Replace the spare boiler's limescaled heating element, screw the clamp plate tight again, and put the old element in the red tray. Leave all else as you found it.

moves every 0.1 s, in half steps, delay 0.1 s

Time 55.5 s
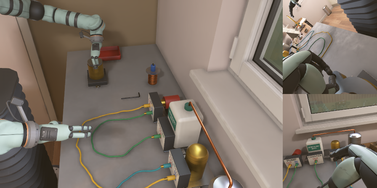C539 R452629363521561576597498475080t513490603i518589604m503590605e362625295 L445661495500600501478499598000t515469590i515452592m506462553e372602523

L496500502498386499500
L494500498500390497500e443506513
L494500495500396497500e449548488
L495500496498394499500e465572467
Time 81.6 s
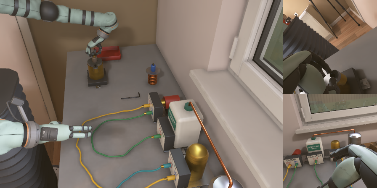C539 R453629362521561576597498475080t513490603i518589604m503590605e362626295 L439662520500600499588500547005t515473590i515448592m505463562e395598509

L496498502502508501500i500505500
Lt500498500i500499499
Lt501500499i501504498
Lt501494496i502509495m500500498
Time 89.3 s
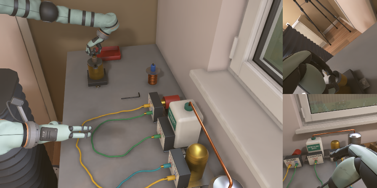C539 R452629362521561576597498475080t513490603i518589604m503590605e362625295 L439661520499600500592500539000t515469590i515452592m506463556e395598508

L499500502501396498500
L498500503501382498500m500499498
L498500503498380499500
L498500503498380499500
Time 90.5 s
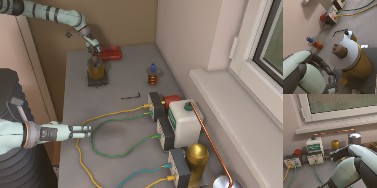C539 R452629362521561576597498475080t513490603i518589604m503590605e362625295 L438661522499600501404498529000t515469590i516452591m506462553e347599530

L496500495500388497500
L498500496502384497500
L498500496502380497500
L501500496501378498500
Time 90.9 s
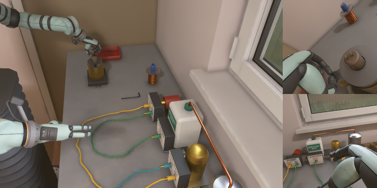C539 R452629363521562576597498475080t513490603i518589604m503590605e362626295 L438661522499600500414499449000t514469589i516452592m506462553e344614521

L501500496501392498500t502491495i502510494
L501500496503436500500t500497499i500503499
L501500496502478501500t500501500i499499500
Lt500502500i499498500
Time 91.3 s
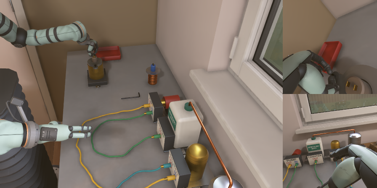C539 R452629362521561576597498475080t513490603i518589604m503590605e362626295 L437661521501600500467500406000t514469589i516452592m506462553e356629504

Lt501503500i500498500
Lt500503500i500498500
Li500498500
hold
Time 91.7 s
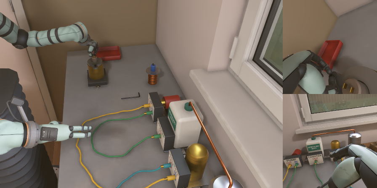C539 R453629363521561576597498475080t513490603i518589604m503590605e362626295 L438662521500600500471500404003t514471589i515450592m506462553e357629503

Lm500501504
Lt501501501m500500505
Lm500500506
Lm500500505
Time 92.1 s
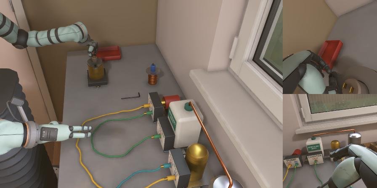C539 R453629362521561576597498475080t513490603i518589604m503590605e362626295 L438662521500600500471500404005t514473590i515448592m506463557e357629503

Lm500501504
L499496502500510500500
L499496502498554499500m500500502
L499496502498596499500
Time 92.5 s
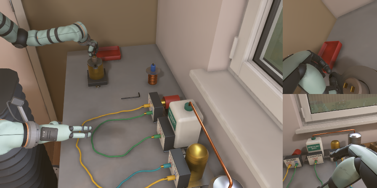C539 R453629362521561576597498475080t513490603i518589604m503590605e362626295 L438661521500600500463500407005t515473590i515448592m506464561e356629504

L498498503500614500500
L496498502499620502500
L497498500497618500500
L501494498496614499500
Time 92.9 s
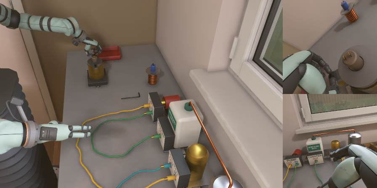C539 R452629363521561576597498475080t513490603i518589604m503590605e362625295 L438662521498600500406499467005t515473590i515448592m506463562e344613523

L503494502498608499500
L502494507498604499500
L502492504498608499500
L501492498497614498500
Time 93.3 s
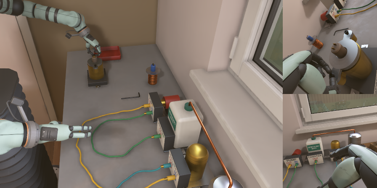C539 R452629363521561576597498475080t513490603i518589604m503590605e362626295 L438662522498600501411498546005t515473590i515448592m506463562e348600530

L502494494496618499500
L502496494499618502500
L499496494500618500500
L498496496500618500500
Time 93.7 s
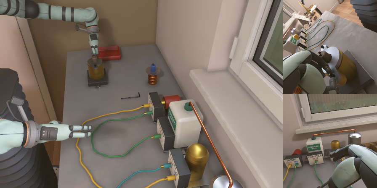C539 R452629363521562576597498475080t513490603i518589604m503590605e362626295 L439662521500600500479500598005t515473590i515448592m506463562e367602525

L498494496502618501500
L498494496503620502500
L495496496504620501500
L495496496504618501500t500499500i500501500
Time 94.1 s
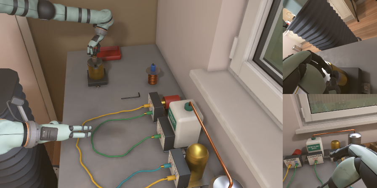C539 R453629363521562576597498475080t513490603i518589604m503590605e362626295 L439662521501600499554501584005t515473590i515448592m506463562e390598513

L496496499503584502500t500495500i500505500e523494479
L497496500503536502500
Li501505500
Lt499500500i500500499
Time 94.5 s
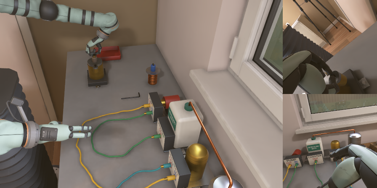C539 R452629362521561576597498475080t513490603i518589604m503590605e362625295 L439661520500600500592500539000t515470590i515451592m506463562e395597509

Lt500498498i501505497m500500499
Lt501492495i502510494m500500497
Lt502487492i503514491
Li502515491m500500497
Lt502487493m500500497
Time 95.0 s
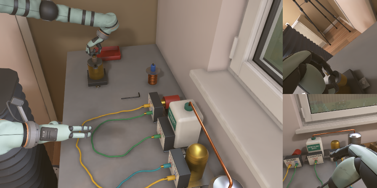C539 R452629362521561576597498475080t513490603i518589604m503590605e362625295 L439661520500600500592500539000t515469590i516452592m506463561e395597509

hold
Lm500500497
L499498502
hold
L499498502500498500500i502515490m500500498
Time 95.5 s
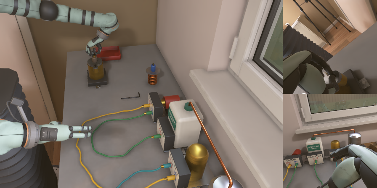C539 R452629362521561576597498475080t513490603i518589604m503590605e362625295 L439661520500600500592500539000t515469590i516452592m506463556e395597509

L499498502500464500500
L499498502500416500500
L499498504500390500500m500499498
L498498503501382498500
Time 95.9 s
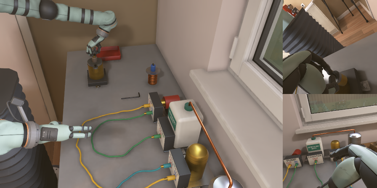C539 R453629362521561576597498475080t513490603i518589604m503590605e362625295 L439661520499600500569500572000t516469590i516452592m506463554e394597510

L498498503501382498500
L498498503498382499500
L498498503498380499500
L496498502500380500500
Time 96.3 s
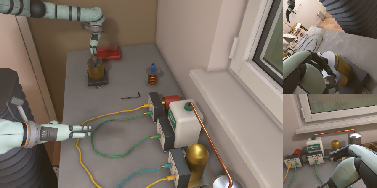C539 R452629363521561576597498475080t513490603i518589604m503590605e362625295 L439661521499600500487500599000t515469590i516452592m506462552e376600522

L496498502500382500500e390490538
L496498502501382498500
L494498501501388498500
L494500498500398497500e452474515
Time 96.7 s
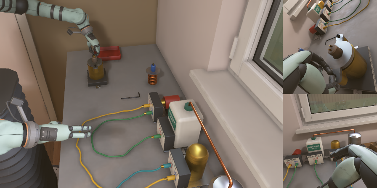C539 R452629362521561576597498475080t513490603i518589604m503590605e362626295 L439661522498600501421498561000t516469590i516452592m506462552e353598530

L496500492497404498500e459526492
L496500492498396499500e465578467
L496500495501384498500e485596449
L498498496502378497500
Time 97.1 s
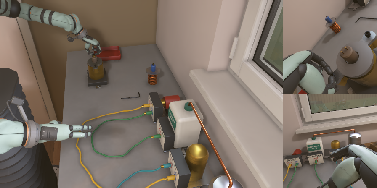C539 R452629363521562576597498475080t513490603i518589604m503590605e362626295 L438661522498600499401498489000t514469590i516452592m506462552e344602529

L498498496502380497500
L501498496501380498500
L501498496503394500500t501491495i501510494
L501498496503440500500t500498499i500502499
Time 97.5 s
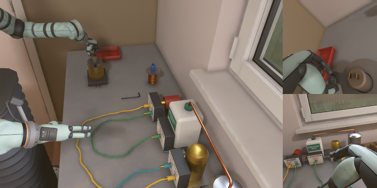C539 R452629362521561576597498475080t513490603i518589604m503590605e362625295 L437661522500600499456499410000t514469590i516452592m506462552e351621514

Lt500501500i500499500
Lt500502500i500498500
Lt501503500i501498500
Lt500503500i500497500
